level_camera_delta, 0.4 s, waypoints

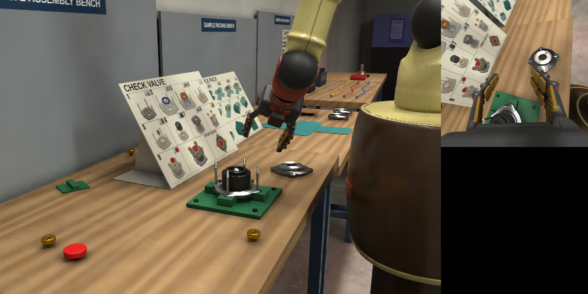R 112 257 1061, -15 67 73, 95 29 -8, 79. Base. Camera 390, 0 26 97, 100 0 0

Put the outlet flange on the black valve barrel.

R558524571471537513506 B501500500
